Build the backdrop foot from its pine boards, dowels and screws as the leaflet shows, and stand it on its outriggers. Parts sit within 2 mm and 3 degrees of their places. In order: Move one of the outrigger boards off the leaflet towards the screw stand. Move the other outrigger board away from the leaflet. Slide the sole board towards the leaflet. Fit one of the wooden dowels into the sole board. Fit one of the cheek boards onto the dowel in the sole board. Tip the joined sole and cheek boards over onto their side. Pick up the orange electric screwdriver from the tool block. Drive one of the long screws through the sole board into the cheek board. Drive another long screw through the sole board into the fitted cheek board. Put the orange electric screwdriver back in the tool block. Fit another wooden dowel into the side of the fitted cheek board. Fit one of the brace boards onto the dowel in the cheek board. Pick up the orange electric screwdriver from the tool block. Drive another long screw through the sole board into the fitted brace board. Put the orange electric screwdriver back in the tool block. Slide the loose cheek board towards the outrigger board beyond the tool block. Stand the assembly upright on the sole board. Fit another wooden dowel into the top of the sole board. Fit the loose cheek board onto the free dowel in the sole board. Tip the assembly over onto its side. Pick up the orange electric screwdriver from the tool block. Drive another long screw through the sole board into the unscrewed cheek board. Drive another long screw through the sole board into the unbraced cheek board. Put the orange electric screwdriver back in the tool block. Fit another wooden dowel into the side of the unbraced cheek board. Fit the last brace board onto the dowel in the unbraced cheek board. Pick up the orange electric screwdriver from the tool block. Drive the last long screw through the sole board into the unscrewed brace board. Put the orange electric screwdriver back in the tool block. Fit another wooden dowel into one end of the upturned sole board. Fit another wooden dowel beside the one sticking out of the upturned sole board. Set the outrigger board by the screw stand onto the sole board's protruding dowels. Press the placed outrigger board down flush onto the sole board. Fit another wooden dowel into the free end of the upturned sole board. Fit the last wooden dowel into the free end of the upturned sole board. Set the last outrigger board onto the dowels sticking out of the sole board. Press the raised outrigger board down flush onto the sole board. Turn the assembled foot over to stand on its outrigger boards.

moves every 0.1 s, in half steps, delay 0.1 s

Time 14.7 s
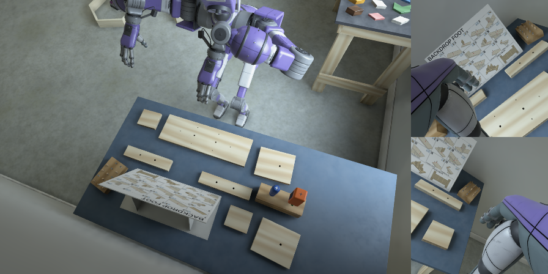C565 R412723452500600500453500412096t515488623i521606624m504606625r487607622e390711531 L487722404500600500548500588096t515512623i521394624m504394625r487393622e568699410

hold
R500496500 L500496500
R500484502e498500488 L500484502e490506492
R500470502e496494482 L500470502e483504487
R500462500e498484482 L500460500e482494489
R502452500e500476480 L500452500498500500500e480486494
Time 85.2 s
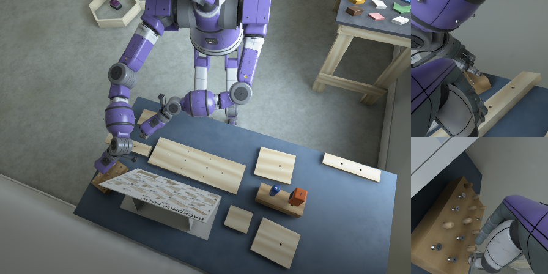C565 R365788350463587534432500426007t515531624i516563626m506544574r490540566e399724425 L407782386455589495567537564000t521456580i518452625m506456575r490460566e521744411

hold
R501506502
hold
Ri500501500
hold
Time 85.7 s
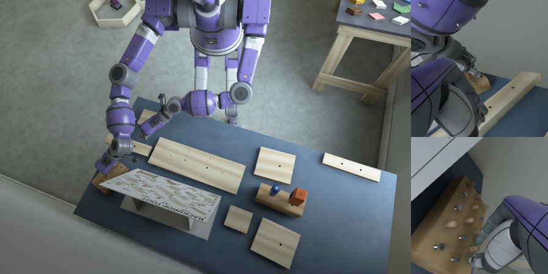C565 R365789350463587533432500426007t515531624i515562626m506544574r490540566e399724425 L408782386455589495567537564000t521456580i518452625m506456575r490460566e521744411

Rt500503500i500497500
R498504501t500505500i500495500
R498502501i501495500
Rt500505500i501493500
R500502503t500505500i501493500
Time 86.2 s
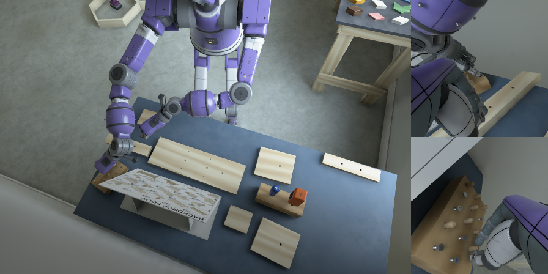C565 R365789350463587533432500426001t515536624i516560626m506544574r490540566e399724425 L407782386455589495567537564000t521456580i518452625m506456575r490460566e521744411

Ri501492499
Rt501501500i501494499
Rt501505498i502491497m500500499r500500499
Rt501510497i502488496m500500497r500500497
Rt501513496i502486495
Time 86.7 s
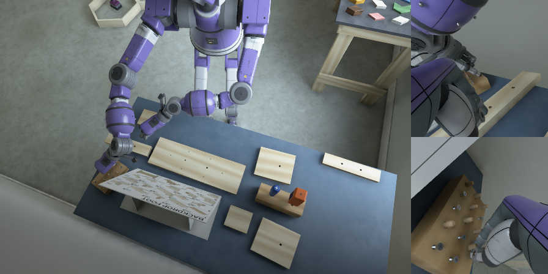C565 R365789350463587534432500426000t514540624i517553626m506544573r490541565e399724425 L407782386455589495567537564000t521456580i518452625m506456575r490460566e521744411

R503500500t502511496m500500497r500500497
R504496499m500500497r500500497
R502488499t503506498i502492497m500500497
R499476498t503503499i501495498m500500497r500500497
R498466501t503503499m500500497r500501497
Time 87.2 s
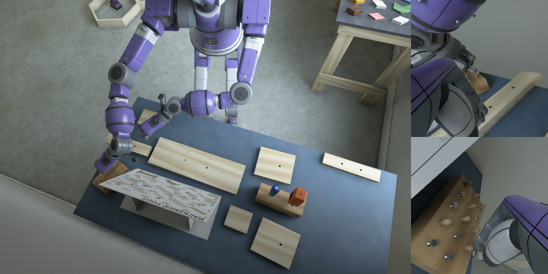C565 R365786350463587534432500426000t513542623i518550625m506544568r490541560e398723425 L407782386455589495567537564000t521456580i518452625m506456575r490460566e521744411

R498458501t503505499i500494498m500500497r500501498
R500458500t503507498i501492497m500500497r500501499
R500466500t503508498i501491497r500501499
R500480500t504509497i502490496m500501498r500501498
Rt504510497i502489496m500501498r500501498
